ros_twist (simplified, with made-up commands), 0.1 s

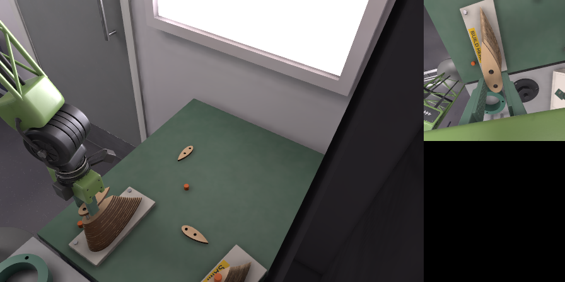R 601 -176 166, 0 0 -100, 78 -62 0, 30. Camera 816 -636 827, 11 71 -70, 99 -11 4

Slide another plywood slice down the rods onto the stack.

twist: {linear: {x: 0.001, y: 0.005, z: -0.074}, angular: {x: 0.00, y: 0.00, z: 0.00}}
gripper: {position: 0.027}
